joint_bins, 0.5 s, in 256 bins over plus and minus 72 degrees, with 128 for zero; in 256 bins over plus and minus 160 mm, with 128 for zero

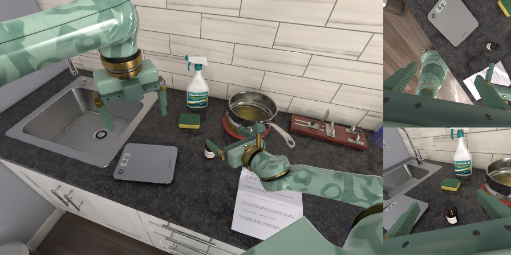R joints -10 57 -28 121 -21 -46 -83, 430 -320 183, 94 2 -34, 2 -100 1, 110. L joints 96 -3 -88 70 132 -114 111, 445 -70 360, 0 0 -100, 0 -100 0, 110. Torso joints 548. Camera 90 -35 677, 62 -30 -72, -43 -90 0

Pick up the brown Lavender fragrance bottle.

128 130 128 129 127 127 131 255 133 129 123 130 131 133 126 255 92
